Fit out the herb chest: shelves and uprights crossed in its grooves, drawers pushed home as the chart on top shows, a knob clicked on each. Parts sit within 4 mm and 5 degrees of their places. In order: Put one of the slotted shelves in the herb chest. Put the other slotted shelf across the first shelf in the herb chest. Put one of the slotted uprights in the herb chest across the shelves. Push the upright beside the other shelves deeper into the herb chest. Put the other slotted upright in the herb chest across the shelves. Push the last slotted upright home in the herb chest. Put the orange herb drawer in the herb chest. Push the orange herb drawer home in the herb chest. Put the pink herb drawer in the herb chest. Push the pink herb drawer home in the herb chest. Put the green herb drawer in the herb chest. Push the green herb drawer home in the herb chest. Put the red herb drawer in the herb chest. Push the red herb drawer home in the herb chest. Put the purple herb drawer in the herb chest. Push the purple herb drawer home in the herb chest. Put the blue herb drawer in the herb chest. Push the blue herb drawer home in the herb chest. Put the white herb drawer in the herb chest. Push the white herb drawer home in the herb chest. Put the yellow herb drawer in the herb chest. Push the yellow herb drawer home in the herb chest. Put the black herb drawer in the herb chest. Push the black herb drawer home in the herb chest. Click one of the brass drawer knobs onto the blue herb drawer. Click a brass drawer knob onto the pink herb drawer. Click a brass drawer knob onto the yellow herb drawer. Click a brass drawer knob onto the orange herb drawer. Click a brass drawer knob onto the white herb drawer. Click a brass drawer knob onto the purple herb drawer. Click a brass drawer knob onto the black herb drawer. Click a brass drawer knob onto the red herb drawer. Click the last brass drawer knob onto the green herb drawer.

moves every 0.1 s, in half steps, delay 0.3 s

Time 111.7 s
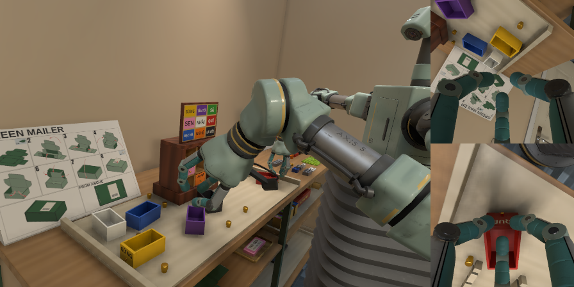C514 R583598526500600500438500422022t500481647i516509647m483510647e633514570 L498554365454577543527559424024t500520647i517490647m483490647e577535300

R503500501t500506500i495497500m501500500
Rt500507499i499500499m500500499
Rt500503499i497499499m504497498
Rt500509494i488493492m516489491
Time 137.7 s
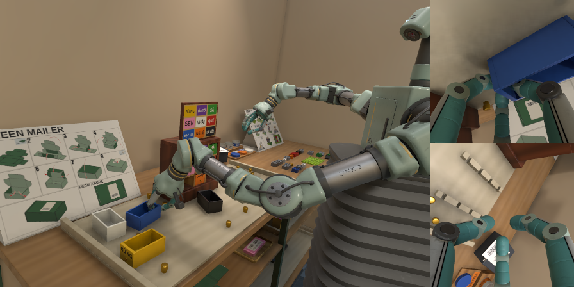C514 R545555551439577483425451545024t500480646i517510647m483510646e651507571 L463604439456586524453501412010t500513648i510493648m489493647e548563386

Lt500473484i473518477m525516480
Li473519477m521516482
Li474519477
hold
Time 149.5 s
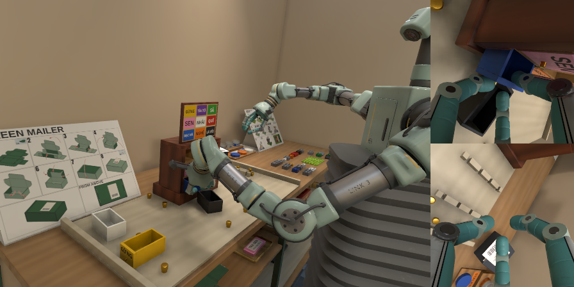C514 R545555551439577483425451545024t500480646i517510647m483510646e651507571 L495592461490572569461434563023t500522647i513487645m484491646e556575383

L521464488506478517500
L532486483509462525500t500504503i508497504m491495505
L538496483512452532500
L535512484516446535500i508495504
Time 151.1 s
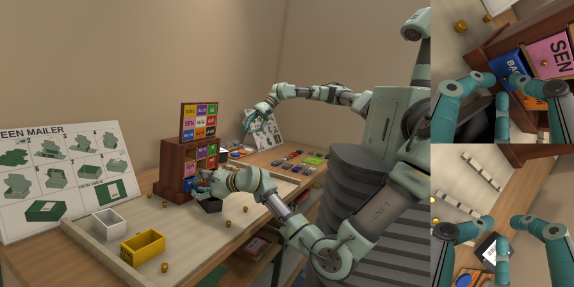C514 R545555551439578483425451545024t500480646i517510647m483510646e650507571 L494595463426540554468409524021t500518647i516491646m484491647e582595382

Lt500501500
hold
Lt500502500
hold
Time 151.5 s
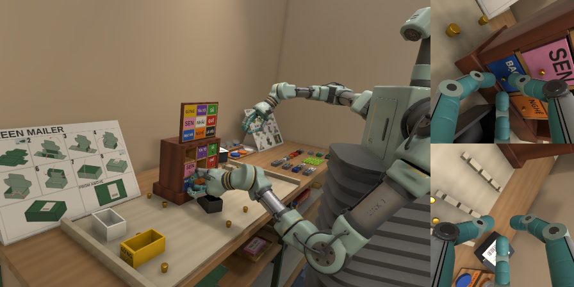C514 R545555551439577483425451545024t500480646i517510647m483510646e650507571 L492595465426540554468409524020t500518646i516491646m484491647e580594383

Lt500502501
L499496498
hold
Lt500502501
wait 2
L524494480t500503502
L553486461t500505502i502499500m499499500e535522471
L587470434t500503500e557532452
L611452419t500500499e569534444
L620438411e570530442
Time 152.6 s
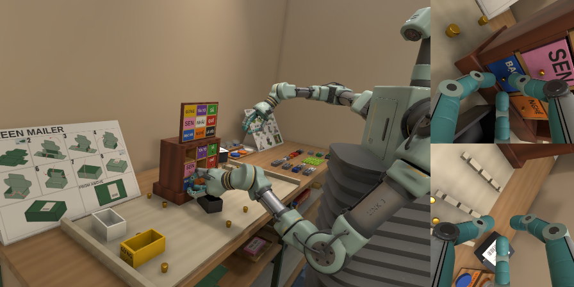C514 R545555551439577483425451545024t500480646i517510647m483510646e650507571 L492595465426540554468408524021t500519647i516491646m484491647e580594383

L618436411e564524447
L600444424e551516457
L576456444e537510470
L544474467e519504485
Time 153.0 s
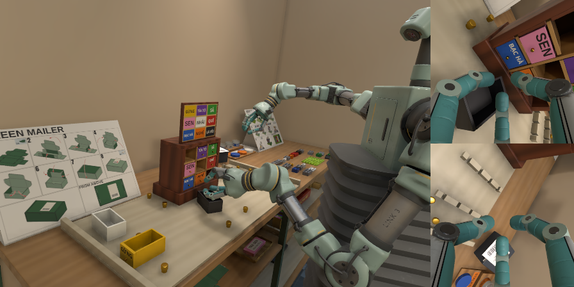C514 R545555551439577483425451545024t500480646i517510647m483510646e650507571 L508588452426540554468408524024t500521647i517490646m483490647e591600374

L521486484e506502495
hold
hold
hold
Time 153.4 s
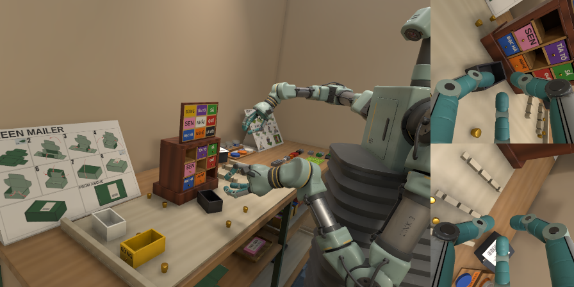C514 R545555551439577483425451545024t500480646i517510647m483510646e650507571 L522580442426540554468408524024t500520647i517490646m483490647e598602367

B500501499
B503507491
B508519476
B514532459
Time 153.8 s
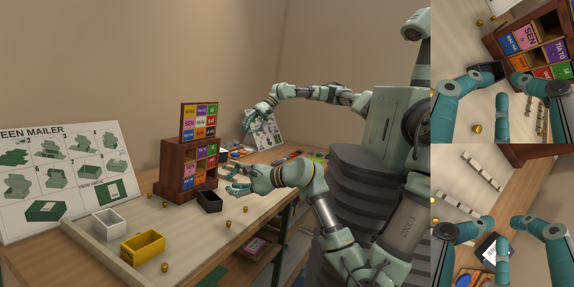C514 R545555551439577483425451545024t500480646i517510647m483510646e650507571 L523580441426540554468409524024t500520647i517490646m483490647e599602367

B518543445
B522550436
B524553431
B524553432
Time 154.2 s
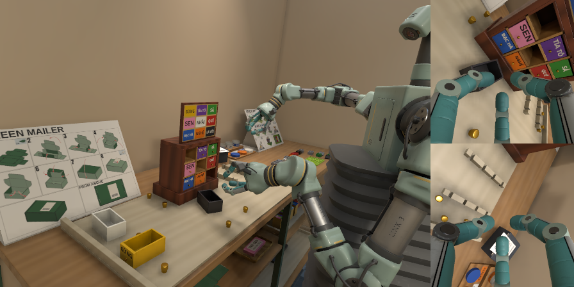C514 R550555552438577488430451551024t500480646i517510647m483510646e655506565 L519580445431540560470409527024t500520647i517490646m483490647e590602364

B522549437
B518541447
B513530460
B507517477
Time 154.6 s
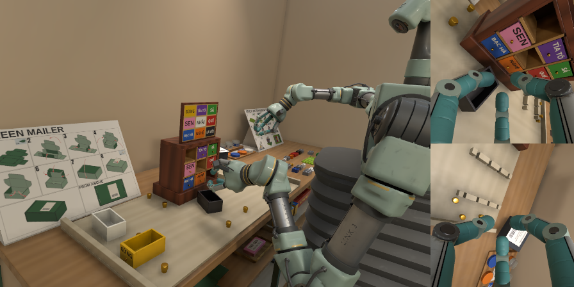C514 R560555549437578501441451564024t500480646i517510647m483510646e666507543 L509580450445540573476409532024t500520647i517490646m483490647e564602358

hold
hold
hold
hold
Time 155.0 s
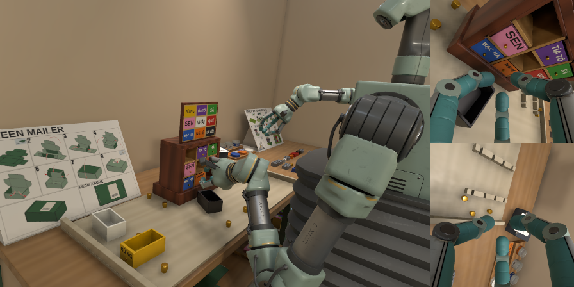C514 R565555547437578508448451570024t500480646i517510647m483510646e672507527 L504580454452540578479409534024t500520647i517490646m483490647e547602358

hold
hold
hold
hold
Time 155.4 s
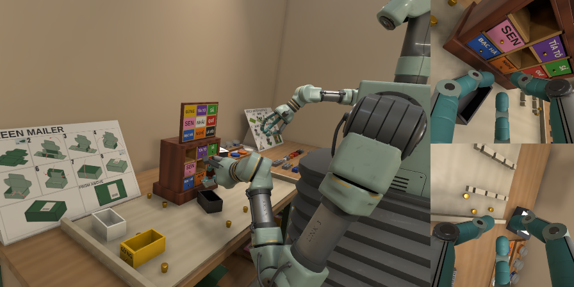C514 R567555549437577507448451570024t500480646i517510647m483510646e672507528 L506580455452540578479409535024t500520647i517490646m483490647e547602358

hold
R501496497 L485498491502494479500
L466498483503488453500
L442500474505478423500
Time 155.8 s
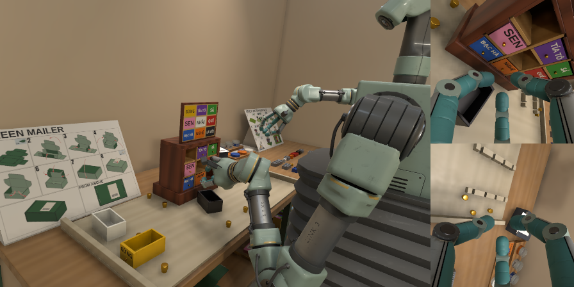C514 R566555548437578507448451570024t500480646i517510647m483510646e672507528 L505580455452540578479409535024t500520647i517490646m483490647e547602358

L427500469504468402500
L418500465501456392500
L415498464497448392500
L415500462492440396500
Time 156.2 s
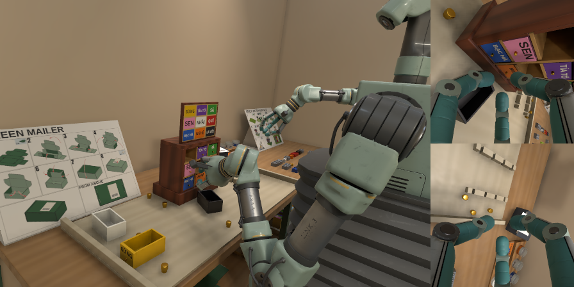C514 R566555548437577507448451570024t500480646i517510647m483510646e672507528 L499581452460552575450419530024t500520647i517490646m483490647e544601362

L413500463488432400500
L412500461482422407500
L410500462478414413500e379402476
L410502462473406422500e388398472
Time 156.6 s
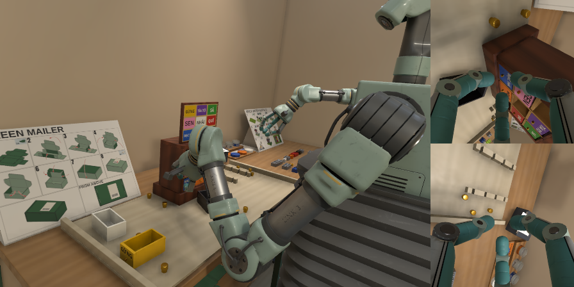C514 R566555548437577507448451570024t500480646i517510647m483510646e672507528 L485582446479574564406466508024t500520647i517490646m483490647e529593372

L410502462473400431500e406398481
L412502461471394441500e425406499
L412502461470388452500e440412514
L412504461467384462500e452418526
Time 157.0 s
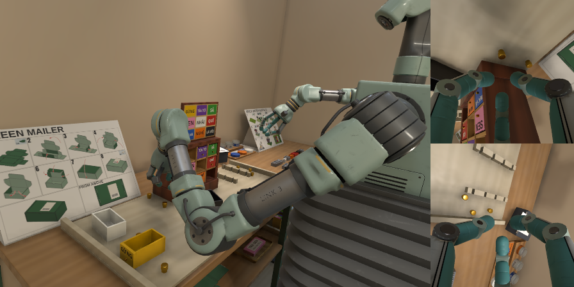C514 R566555548437577507448451570024t500480646i517510647m483510646e672507528 L470583440492589545409513460024t500520647i517490646m483490647e509577369

L413504463466382474500e464422536
L413504463467380486500e472428545
L415504462468378497500e481434555
L417504463470378507500
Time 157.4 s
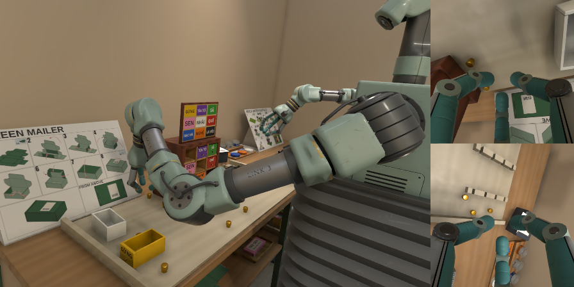C514 R566555548437577507448451570024t500480646i517510647m483510646e672507528 L454585433496597524459520411024t500520647i517490646m483490647e497561369

L421504466473380514500
L429504469477394521500
L442508474482412523500
L462522480487440519500
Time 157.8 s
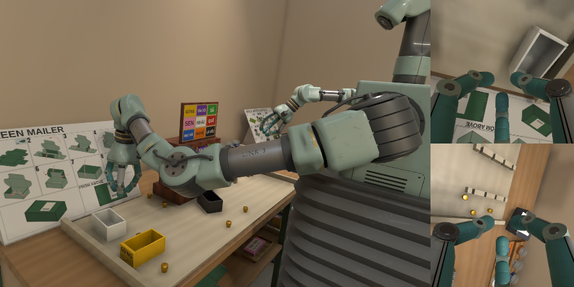C514 R566555548437578507448451570024t500480646i517510647m483510646e672507528 L439586426490600500529503404024t500520647i517490646m483490647e493549377

L481534487492466512500
L494530492
L499514494499496503500
hold
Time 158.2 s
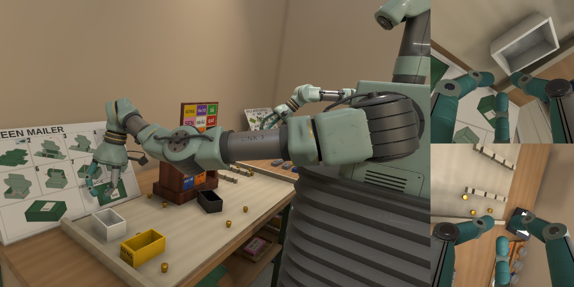C514 R566555548437577507448451570024t500480646i517510647m483510646e672507528 L429589422483597482571499430024t500520647i517490646m483490647e492540386

hold
hold
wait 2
L507498497
hold
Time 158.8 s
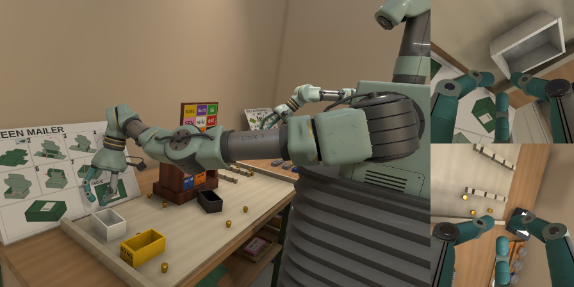C514 R566555548437577507448451570024t500480646i517510647m483510646e672507528 L428592422482596480574500432024t500520647i517490646m483490647e493540388

hold
hold
L504516494
L503534492
L504546494
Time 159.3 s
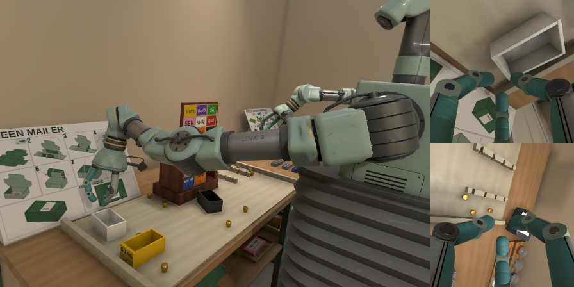C514 R566555548437577507448451570024t500480646i517510647m483510646e672507528 L428592422482596481573500432024t500520647i517490646m483490647e493541388

L504542494t500496500i497502500m504502500
L505536496t500495500i496502500m504503500
L505530496t500495500m504503500
L503520497t500495500i496502500m505503500
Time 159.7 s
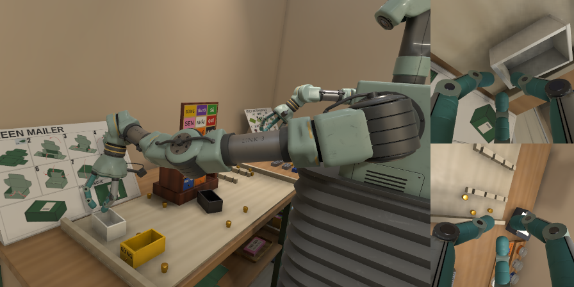C514 R566555548437577507448451570024t500480646i517510647m483510646e672507528 L428598421483597480574500432024t500520647i517490646m483490647e493542388

Lt500495500i496502500m505503500
Lt500497500i496502500m505503500
L505498496t500500499i496503500m500500499
Lt500501499i496503500
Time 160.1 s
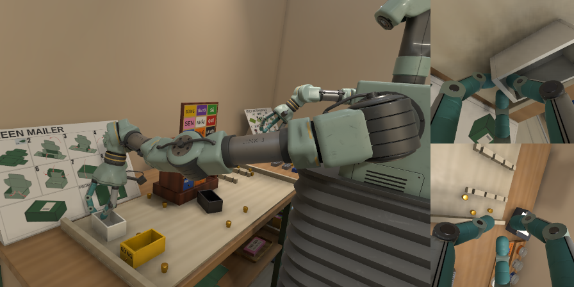C514 R566555548437577507448451570024t500480646i517510647m483510646e672507528 L428603421483597480573500432013t500514647i513492646m488493647e494544389

Li495504499
Li495504500
Li495504499
Lt500495498i494504496m505504498
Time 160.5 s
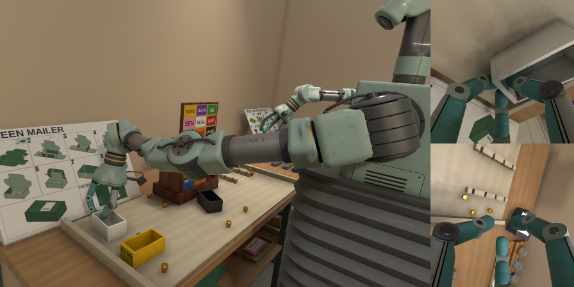C514 R566555548437577507448451570024t500480646i517510647m483510646e672507528 L428603422482597481573500432010t500515647i509494647m489493646e494544389

Lt500486493i484510488m516510490
Lt500478487i477515479m524514481
Lt500477486i476516478m524514480
Li476516478
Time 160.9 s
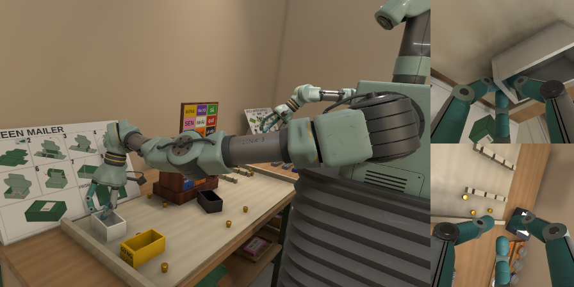C514 R566555548437577507448451570024t500480646i517510647m483510646e672507528 L428603422482597481573500432006t500515647i505495646m491495646e494544389

Lt500478487m523514482
hold
hold
L505472496
L508448499502504499500
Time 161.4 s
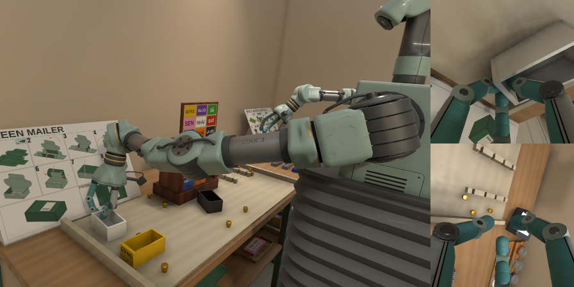C514 R566555548437577507448451570024t500480646i517510647m483510646e672507528 L428603421482597481573500432002t500513646i504496645m493496644e494544389

L525436502506518493500
L547442507509536487500
L576456512512560479500
L595462516517582475500
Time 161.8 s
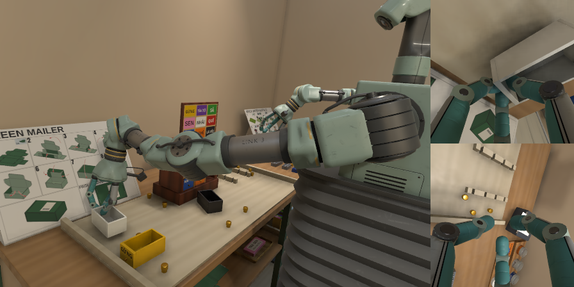C514 R566555548437578507448451570024t500480646i517510647m483510646e672507528 L429598422482597481573500431002t500513646i504496645m493496644e494544388

L614466519520598476500e506550440
L625464518523606479500e491524421
L637464517523610483500e479498406
L645464515522610486500e477482411
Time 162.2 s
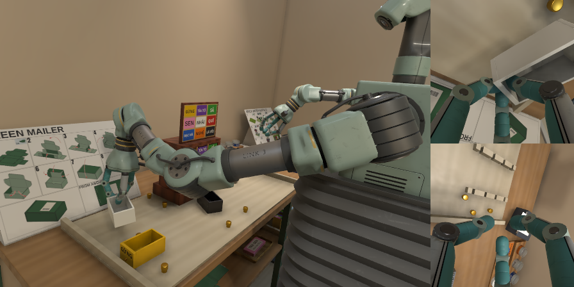C514 R566555548437577507448451570024t500480646i517510647m483510646e672507528 L441591425490599494543499410002t500513646i504496645m493496644e494551381

L650466516519608489500e487488433
L650464516519606494500e491490456
L650464520519604498500
L647464524520604504500
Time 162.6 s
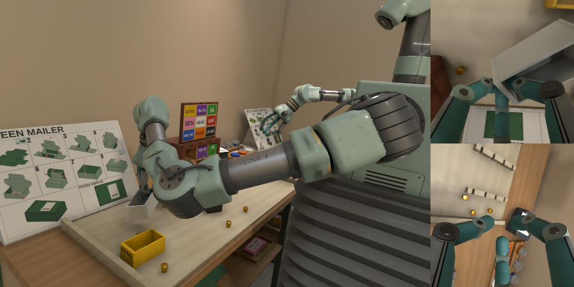C514 R566555548437577507448451570024t500480646i517510647m483510646e672507528 L464585429500599511481511402002t500513646i504496645m493496644e492554365

L643466530519606509500
L639468536518606511500e506506537
L630474544517608514500e509506558
L618478556517608519500e511502574
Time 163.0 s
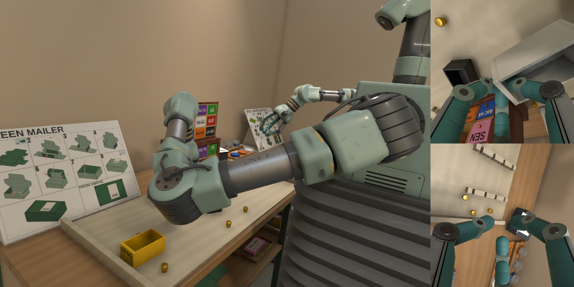C514 R566555548437578507448451570024t500480646i517510647m483510646e672507528 L489580433508598519429519433002t500513646i504496645m493496644e491553359

L601488573516610521500e517504591
L582494588517608523500e527506604
L561502595514600522500e532506604
L542506593512590521500e537510597
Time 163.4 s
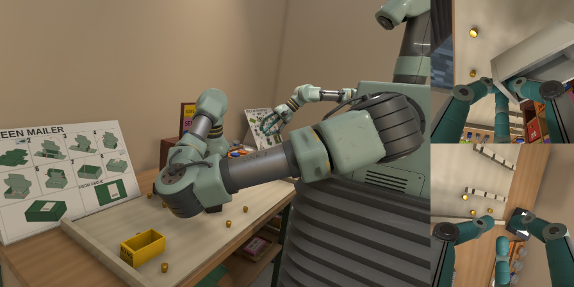C514 R566555548437577507448451570024t500480646i517510647m483510646e672507528 L511576441512597522401515491002t500513646i504496645m493496644e493554367

L517508576510566517500e532508576
L495506557508542512500e523504551
L484504533505520506500e512500527
hold
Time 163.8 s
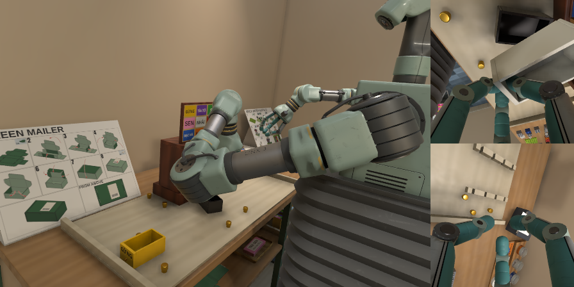C514 R566555548437578507448451570024t500480646i517510647m483510646e672507528 L521576458513597522412501548002t500513646i504496645m493496644e497555384

hold
hold
hold
hold
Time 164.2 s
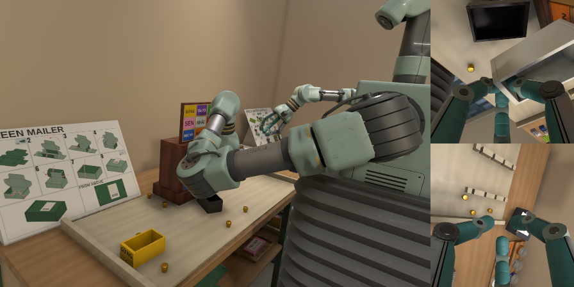C514 R566555548437577507448451570024t500480646i517510647m483510646e672507528 L520577464513597523420497559002t500513646i504496645m493496644e500555390

hold
L497496499
L497496497
hold
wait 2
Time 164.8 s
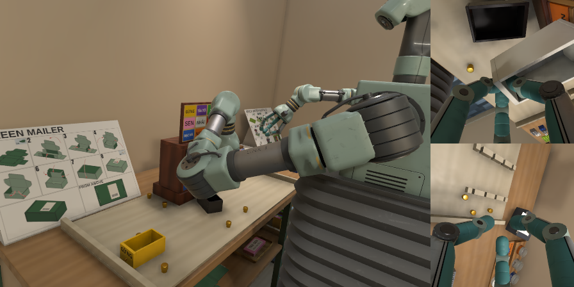C514 R566555548437577507448451570024t500480646i517510647m483510646e672507528 L519577464513596523419496559002t500513646i504496645m493496644e500555390

hold
L497498499500502500500
L494498501500504500500
L490498502
L490498502501504502500
L488498503
L489498505
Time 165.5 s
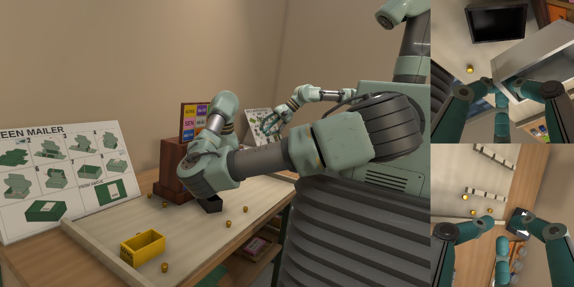C514 R566555548437577507448451570024t500480646i517510647m483510646e672507528 L519577464513597523420496560002t500513646i504496645m493496644e500555390

L489498505500500500500
L491496504
L491496504
L491496504
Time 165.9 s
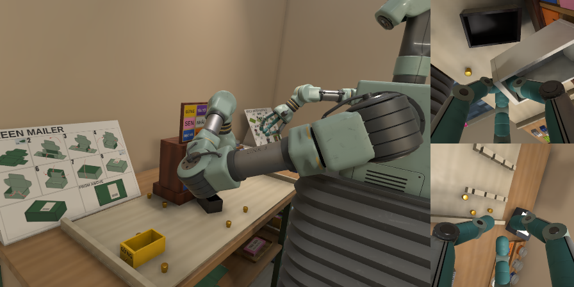C514 R566555548437577507448451570024t500480646i517510647m483510646e672507528 L517578465513597523421496561002t500513646i504496645m493496644e500555391

L493498503
hold
hold
hold
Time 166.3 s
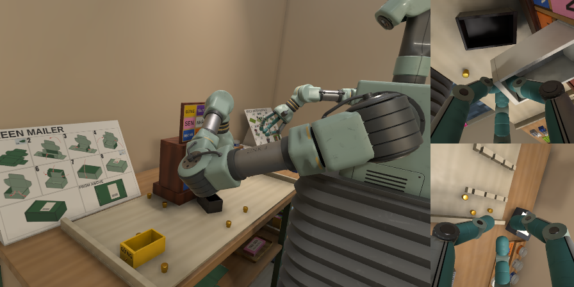C514 R566555548437577507448451570024t500480646i517510647m483510646e672507528 L515578467513597522421496561002t500513646i504496645m493496644e501554392

L491496504505500506500
L480498514510500513500
L474498516518500525500
L474500516524500533500e534554502
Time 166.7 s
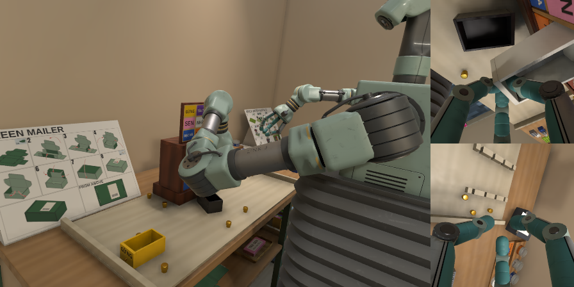C514 R566555548437577507448451570024t500480646i517510647m483510646e672507528 L514578467513597523421496561002t500513646i504496645m493496644e501554392

L478500514529500540500
L480498514532498542500
L481498511532498541500
L482498508526498534500t500482490i482513485m518510487
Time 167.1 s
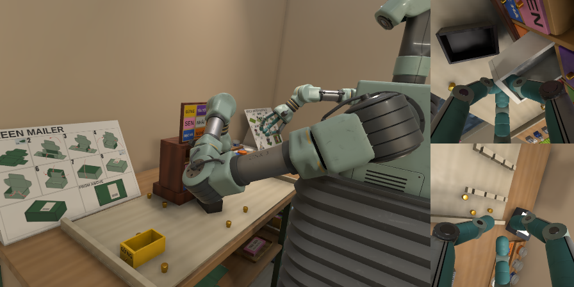C514 R566555548437578507448451570024t500480646i517510647m483510646e672507528 L510578471499595532423479560002t500514646i503495645m493496644e503559393

L486496504517500523500t500493497i494505496m507503496e533542496
Lt500499499i501500500m500499500e520522500
Lt500500499i503499501m499499500
L501496497502498504500t500501498i504499500m498498499
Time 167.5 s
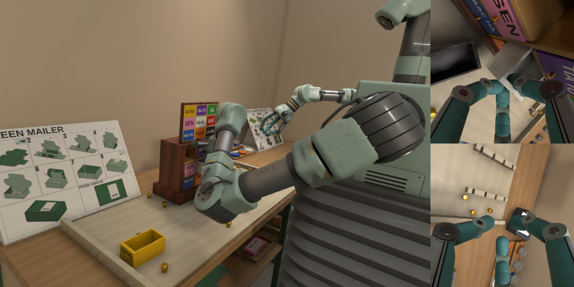C514 R566555548437577507448451570024t500480646i517510647m483510646e672507528 L506579474480586547430454554004t500516647i502495645m492497644e511571391

Lt500503499i504499500m498498500
hold
Li503500500m499499500
L503496497t500499500i506498501m498499501
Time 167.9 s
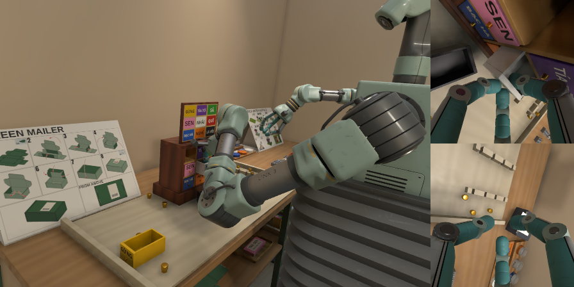C514 R566555548437577507448451570024t500480646i517510647m483510646e672507528 L505578474476584549432450553010t500518647i505492645m490495644e514573391

L505478496t500498500i507498501m497498501
L506462493501500502500i506499501m497498501
L513460490506496513500i504500501m497498501
L519474485510492526500
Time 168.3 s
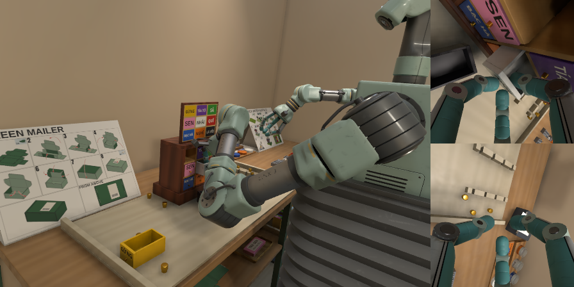C514 R566555548437577507448451570024t500480646i517510647m483510646e672507528 L505578474476584549432449553015t500520647i510491645m488493645e514573391

L530490480516486541500i502500500
L536500477520482550500i501500500
L531516482522480554500
L519532489522482554500
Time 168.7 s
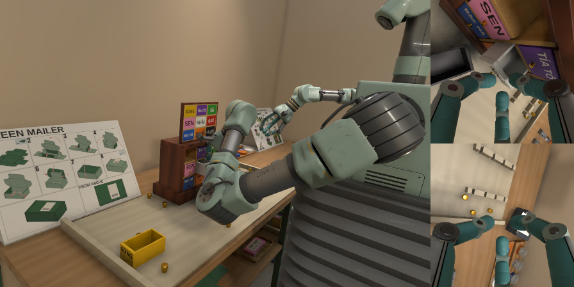C514 R566555548437578507448451570024t500480646i517510647m483510646e672507528 L507573473467579551435441549020t500518647i515491647m485491646e512571392

L509546496520484550500
L499550503519484546500
L487538510515488533500
L475520518509494520500
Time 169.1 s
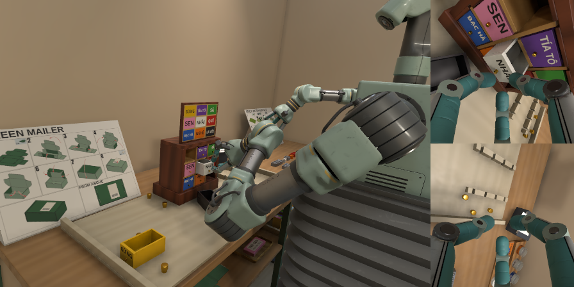C514 R566555548437577507448451570024t500480646i517510647m483510646e672507528 L511576471439558555453419534020t500518647i516491646m485491646e518579388

L461504526
L456498529
L459496525
L467496519
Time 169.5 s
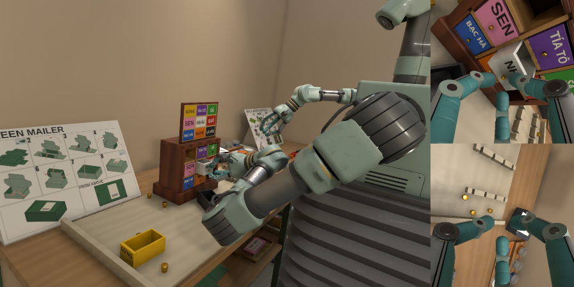C514 R566555548437577507448451570024t500480646i517510647m483510646e672507528 L508582473427541554467409525020t500518647i516491646m485491646e517580384

L481494511
hold
Lt500501500
hold
